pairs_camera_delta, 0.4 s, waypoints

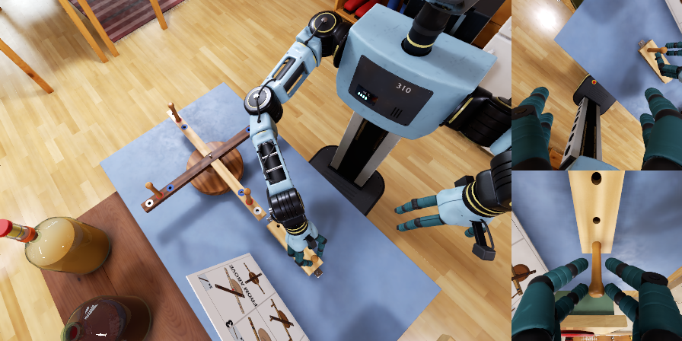R 154 237 770, 36 71 61, 76 -60 24, 20, tips 19 -18 131, 19 18 131, -19 18 131, -19 -19 131. L 371 105 559, 5 42 90, -99 -7 9, 112, tips 19 66 131, 19 -66 131, -19 -66 131, -19 66 131. Base. Camera 910, -5 -43 -90

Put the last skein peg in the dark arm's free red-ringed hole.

R: position x=+0 y=+0 z=+0 grip=-14 thumb thumb_x=+0 thumb_y=+8 thumb_z=+0 index index_x=+0 index_y=-8 index_z=+0 middle middle_x=+0 middle_y=-1 middle_z=+1 ring ring_x=+0 ring_y=+0 ring_z=+0 | L: position x=+0 y=+0 z=+0 | base forward=+1 left=+0 turn_left=+0.0
